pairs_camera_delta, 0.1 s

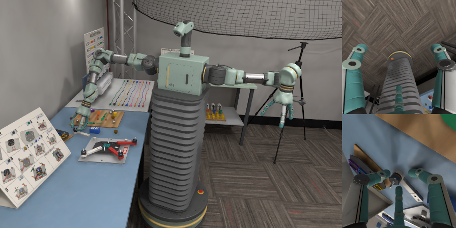R -607 91 1616, -36 93 1, 93 36 0, 46, tips 0 -30 146, 28 16 147, -27 15 147. L 549 23 1275, -6 91 41, -20 39 -90, 142, tips 0 82 147, 71 -41 147, -71 -41 147. Base. Camera 810, 6 -91 -41

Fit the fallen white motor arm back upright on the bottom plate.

R: position x=-2 y=-2 z=-1 rotation rx=+4.0 ry=+0.5 rz=-2.2 grip=+5 thumb thumb_x=+0 thumb_y=+0 thumb_z=+0 index index_x=+6 index_y=+3 index_z=+1 middle middle_x=+0 middle_y=+0 middle_z=+0 | L: position x=+0 y=+0 z=+0
